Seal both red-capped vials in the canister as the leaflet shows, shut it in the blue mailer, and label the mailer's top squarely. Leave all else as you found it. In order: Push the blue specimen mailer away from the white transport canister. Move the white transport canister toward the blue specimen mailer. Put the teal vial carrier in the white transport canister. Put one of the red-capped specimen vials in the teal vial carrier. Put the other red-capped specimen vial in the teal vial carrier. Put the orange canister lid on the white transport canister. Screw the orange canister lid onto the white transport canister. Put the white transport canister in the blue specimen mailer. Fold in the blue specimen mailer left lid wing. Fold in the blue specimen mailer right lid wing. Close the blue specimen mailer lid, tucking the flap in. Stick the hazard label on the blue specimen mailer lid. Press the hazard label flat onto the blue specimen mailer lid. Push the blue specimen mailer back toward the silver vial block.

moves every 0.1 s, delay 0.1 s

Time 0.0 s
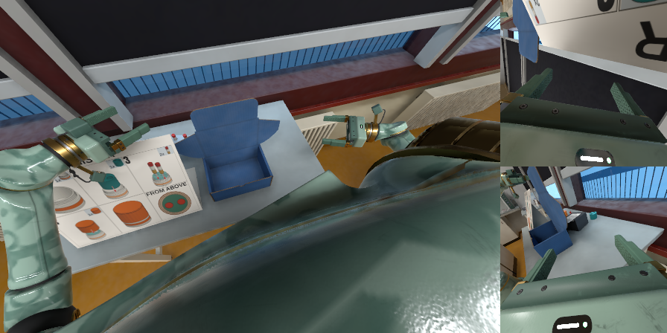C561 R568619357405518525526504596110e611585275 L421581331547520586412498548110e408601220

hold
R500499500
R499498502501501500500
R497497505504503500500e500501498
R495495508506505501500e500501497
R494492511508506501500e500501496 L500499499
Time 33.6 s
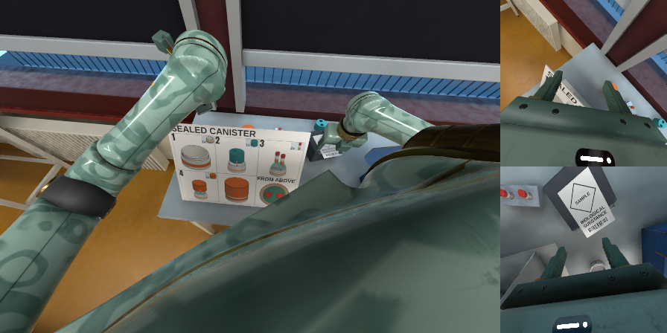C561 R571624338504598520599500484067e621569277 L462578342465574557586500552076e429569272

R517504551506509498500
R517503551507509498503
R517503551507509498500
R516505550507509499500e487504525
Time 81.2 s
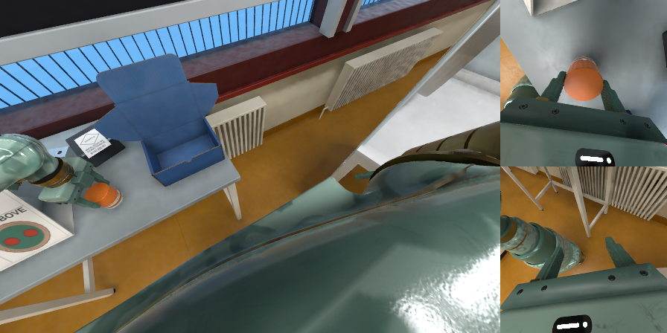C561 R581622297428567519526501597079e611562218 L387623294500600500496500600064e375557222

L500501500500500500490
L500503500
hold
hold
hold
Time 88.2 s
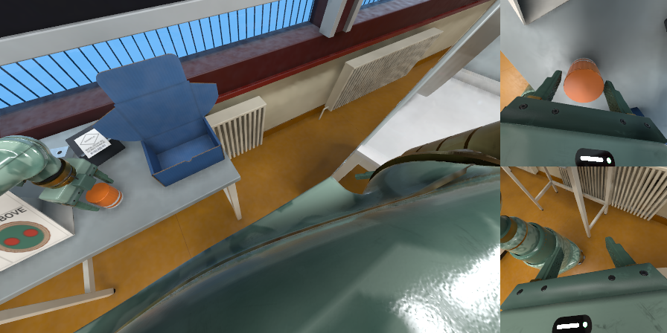C561 R581622297428567519526501597079e611562218 L387625294500600500500500600079e376558223

L500499500500470500500
L500499500500489500500
hold
hold
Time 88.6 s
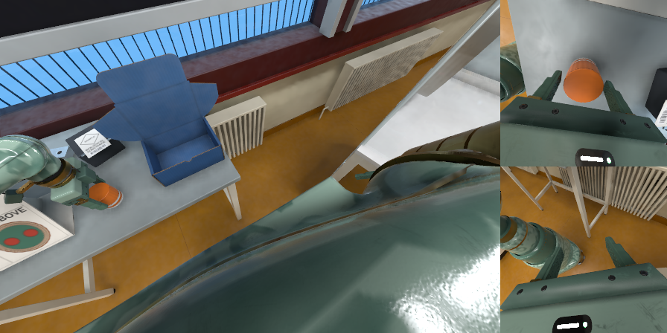C561 R581622297428567519526501597079e611562218 L386625294500600500454500589079e375557223

L500500500500501500460
L501500500500501500460
L501500500500500500460
L500500499500500500490
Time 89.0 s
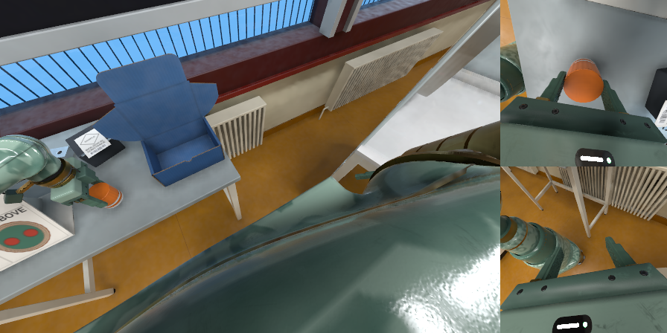C561 R581622297428567519526501597079e611562218 L386625294500600500455500589064e375557223

L500500499500500500490
L500500500500500500490
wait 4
L500501500501508500500
L500501500500518500500
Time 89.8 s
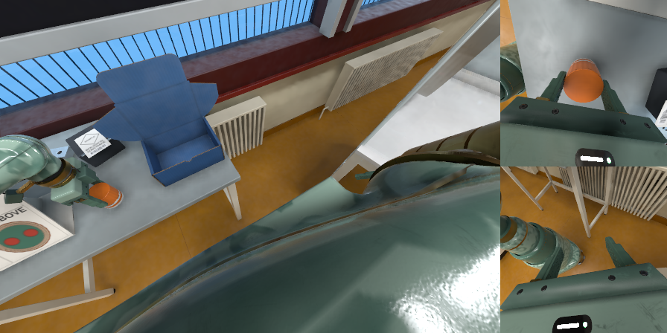C561 R581622297428567519526501597079e611562218 L387625294500600499455500589063e375557223

L500502499500533500500
L500502500500546500500
L500502500500553500500
L499502500500554500500
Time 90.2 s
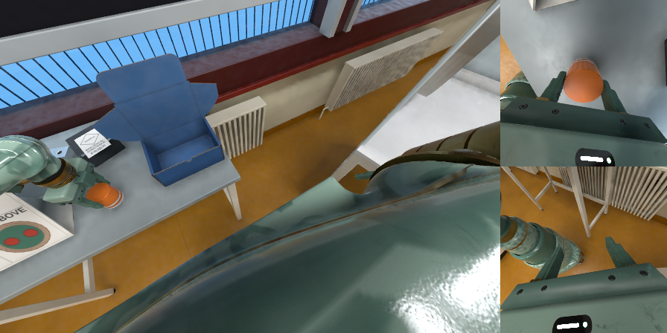C561 R581622297428567519526501597079e611562218 L387625294500600500498500600063e375558223

L499502500500555500500
L500502499500555500500
L500502499500554500500
L500502500500554501500
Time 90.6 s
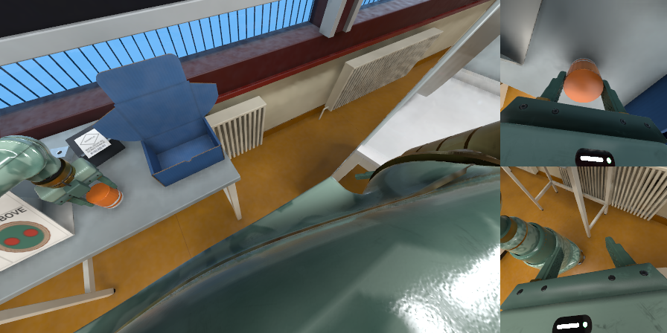C561 R581622297428567519526501597079e610562218 L386625294500600500571500571063e376560222

L500502500500555501500
L500502500500555500500
L499502499499554500500
L499502499500554501500
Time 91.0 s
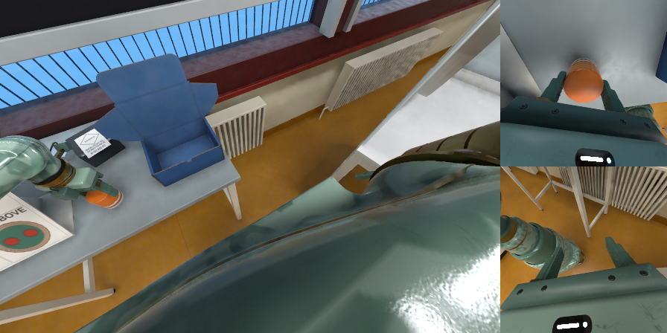C561 R581622297428567519526501597079e611562218 L387625294500600500600500498063e376562222

L500502499500555501500
R496499501500499500500 L500502499500555501500
R478493504501494502500e496515504 L500503500500554501500
R459488508501489503500e492530509 L499503500500554501500
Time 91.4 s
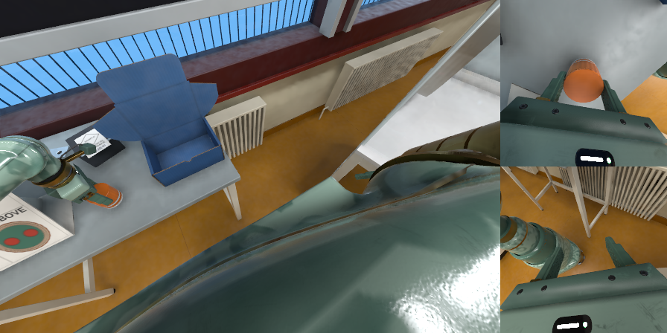C561 R580622297428567518525501597079e611562219 L387625294500600500568500427063e377563222

R450486510501487503500e490537514 L499503500500554501500
R448486510501487503500e490538521 L499503500500554501500
R448487510502487503500e496531526 L499503500500555501500
R449488511503488503500e503521532 L499503499500555501500
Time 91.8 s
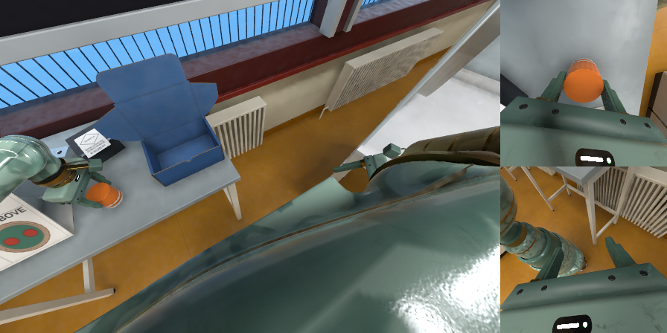C561 R561616301423564507508500600079e607576224 L387625294501600500496500400063e378565222

R449489511503488503500e504519535 L499503499500554501500
R448490510504488503503e501521539 L499503499500554501500
R447491509506488503500e496523540 L499503500500555500500
R447492509507489503500e490525541 L500503500500555500500
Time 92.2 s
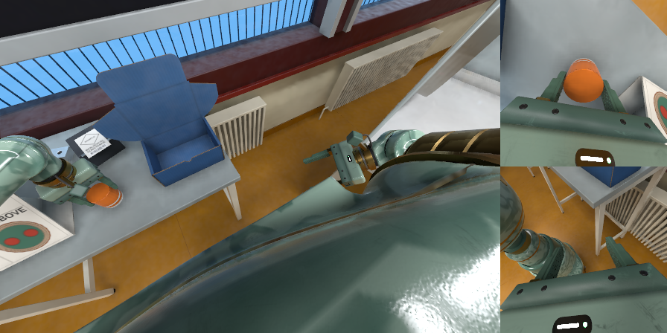C561 R539612305421561495490495599082e607585239 L386625294500600500425500433063e378567222

R447494509510489503500e483526539 L500503500500554501500
R448495508512489503500e477527535 L500503500500554500500
R451497507514490503500e472526528 L500503499500555500500
R455499505516491503500e468524519 L500503499500551500500
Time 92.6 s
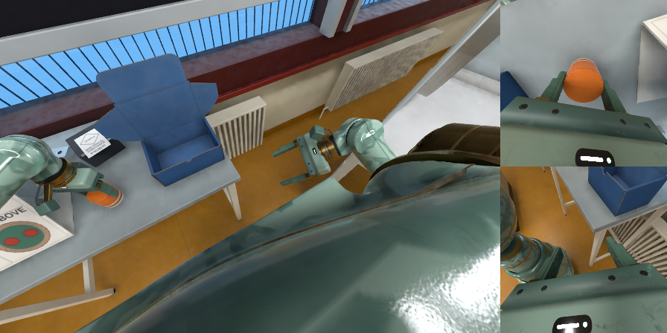C561 R517609308420559490474481595082e601596256 L387625294500600499400500507063e379568222

R462500503517492503500e468520509 L500503499500532500500
R468501503518492503503e470516502 L500502499500512500500
R473502502518492503500e473513497 L500500499
R476502500518493502500e475511493 L500495499
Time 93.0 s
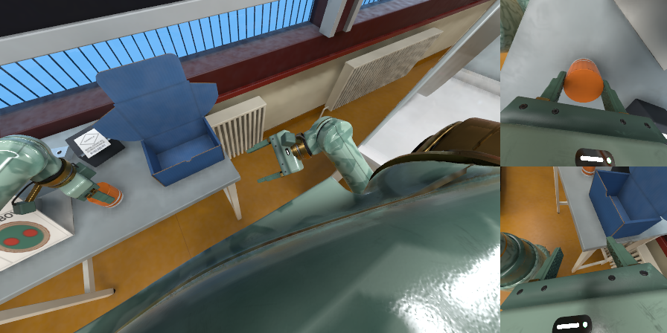C561 R501609310419558494464458583085e588605262 L387625294500600500415500553063e380569222

R480501499518493502500e478509491 L500481499
R483501499518493502500e480507490 L503467500500499500500
R485501499518493502500e483505489 L515464502500492500500
R486501499518493501500e485504489 L529469504500484500500
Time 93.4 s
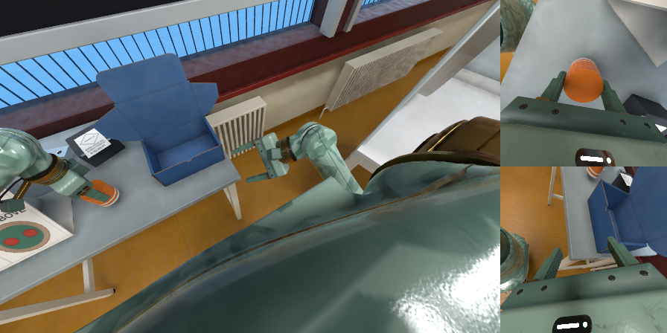C561 R492610310417556500457436564085e578609259 L387618294500600500415500553063e378566222

R488500499518493501500e487502489 L535472505499481500500
R489500498518493501500e489502489 L537472506499480499500
R490500498517494501500 L537472506500480499500
R491499498517494501500 L537473506500480500500
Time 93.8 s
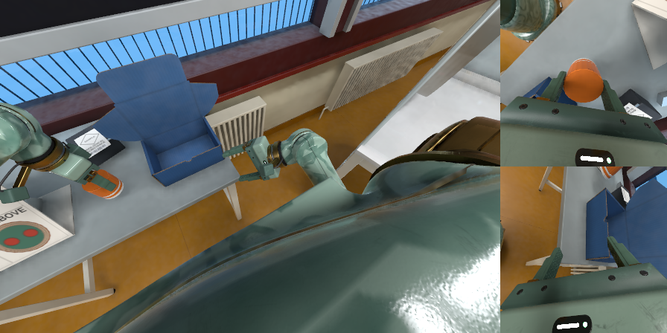C561 R486610310416553506453421540085e573611254 L400605296500600500405500530063e377559227

R491498497518493501500 L538475506500480500500
R492499497518493500500 L540478506500481499500
R492499497518493500500 L542483506500481499500
R492498498518494500500e496499491 L543488507500480500500
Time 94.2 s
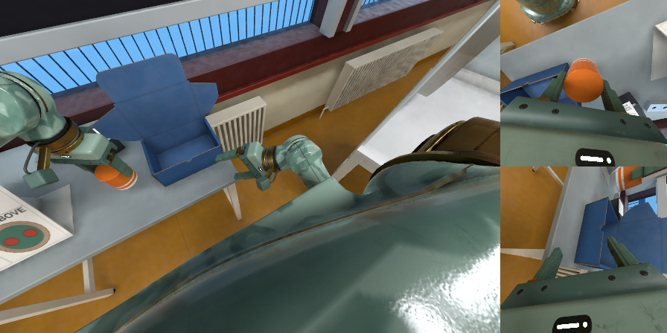C561 R482610309414550511451414513085e571611251 L416595299500600500400500501063e379550237

R493498498518494500500e497499491 L544494508500480500500
R494498497518493500503e500499493 L544499508500481499500
R494497497518493500500 L544503507500481499500
R494497497518494500500 L544505507500480500500
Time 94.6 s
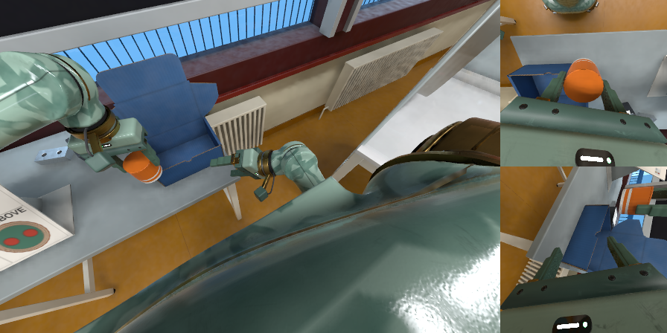C561 R479609308413546516452414485085e570610247 L435592302500600500404500472064e385544249

R494497497518494499500 L544507507500480500500
R494497497518493499503 L541507507501478500500
R495496497518493500503 L526504504501466500500
R495496497518494500500 L509501501501453499500e505488505
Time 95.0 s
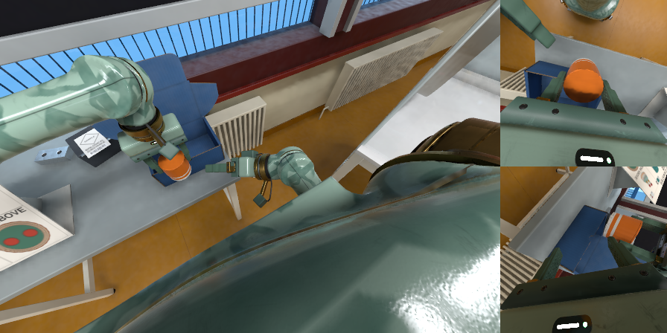C561 R476608307411542519454422458088e571610247 L453595305500600500417499445064e396542261

R494496497518494499500 L500499500501447499500e499486500
R494496497519494499500 L499499500500445499500
R495495497519494499500 L500499500500445500500
R496495497518495499500e504498499 L500499500500445500500
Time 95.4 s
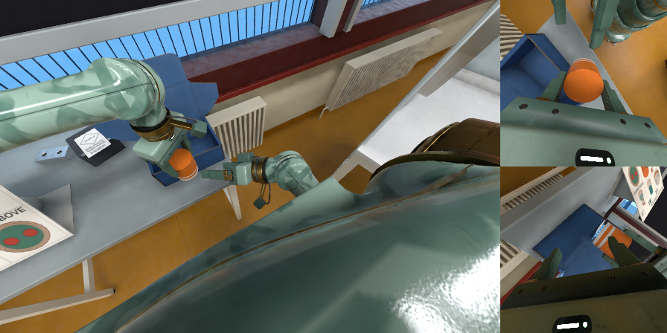C561 R473606306410537522458438434088e574609248 L456596305500600500476500403064e397535262

R495495497518495500500e504498500 L499499499500445500500
R495495496518495500500 L499499499500445500500
R495495497518495499500 L500499500500445500500
R495494497519495499500 L501499500500445500500
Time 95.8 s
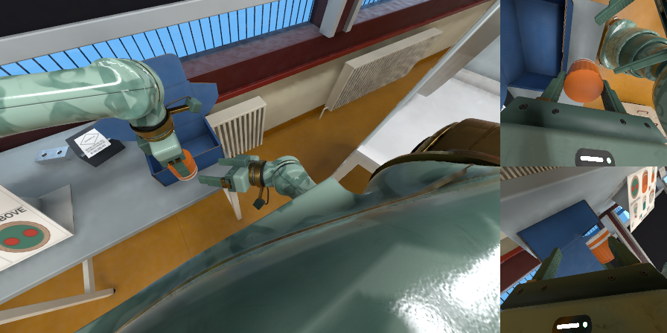C561 R471605305408532524464459417088e576609248 L456596305500600500555500416064e398527263

R495494497519495499500 L500499499500445499500
R495494497518495499500 L500499499500445499500
R495494496518495499500 L500499500500445500500
R496494497518496499500 L500498500500445500500
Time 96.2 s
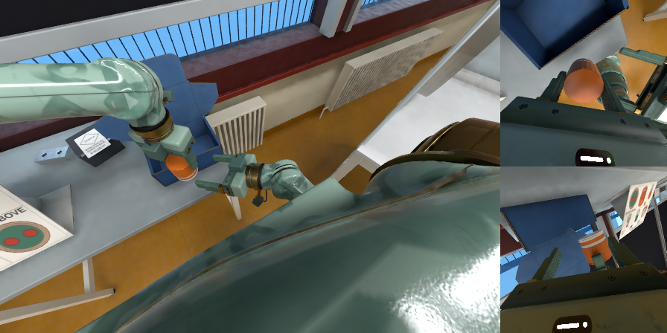C561 R469602304407526525470484406088e578608252 L456596305500600500598500483064e401518263

R498496498511497500500 L500498500500445500500
L500499499500446500500
R500500500500500500500 L500499500500445500500e511482500
L500499500501449500500
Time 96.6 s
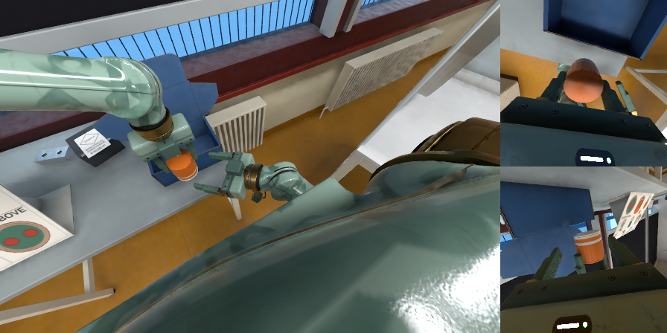C561 R468601303406522525474500403088e580608255 L456596305500600500580500560064e405510263

L500499500501468500500
L500499499500488500500
hold
hold
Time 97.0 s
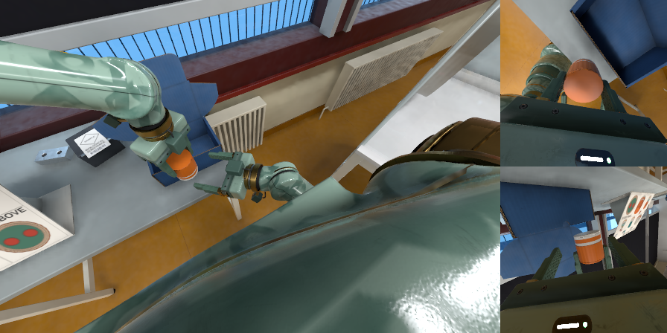C561 R468601303406523525474500403088e580608254 L456596305500600500542500591063e408505263

hold
R483503501
R467505502e462512499
R461506504e458511501
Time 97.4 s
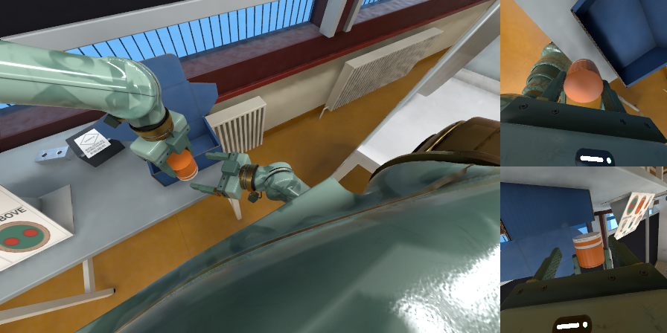C561 R463602303406523526474500403088e577609255 L456596305500600500542500591063e408505263

R467506505e466507504
R481503504e480504504
R493501502e492502502
Re498500500
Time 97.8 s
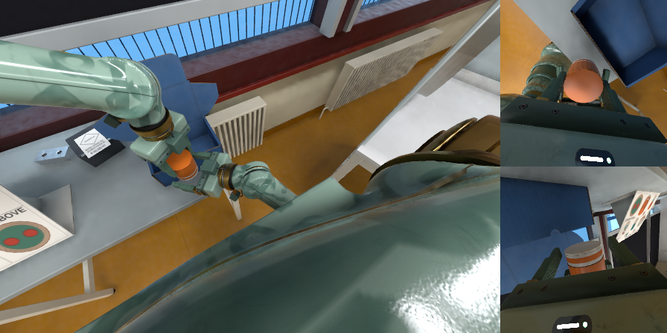C561 R452604305406523526474500404088e563613256 L456596305500600500542500591063e408505263

hold
hold
R500500500500500500460
R500500500500500500460
